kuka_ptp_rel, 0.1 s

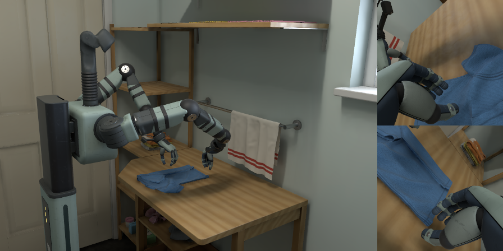R joints 112 22 25 70 -7 -48 -91, 573 -151 82, -1 -1 -100, 4 100 -1, 25, tips 13 20 105, 18 58 105, 4 58 105, -11 58 102. L joints 132 0 38 120 7 13 -36, 406 -48 101, -1 1 -100, -57 82 1, 25, tips 13 -20 105, 17 -58 106, 4 -58 105, -11 -59 102. Torso joints 670. Base. Camera -462 -1492 726, 55 80 -25, 83 -56 1

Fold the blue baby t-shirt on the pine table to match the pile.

R: PTP_REL {A1 -1.02, A2 -0.79, A3 0.49, A4 -1.27, A5 -0.02, A6 -0.03, A7 0.34}
R: GRIP(25.1)
L: PTP_REL {A1 -0.68, A2 -2.18, A3 1.08, A4 -1.63, A5 1.04, A6 0.13, A7 1.91}
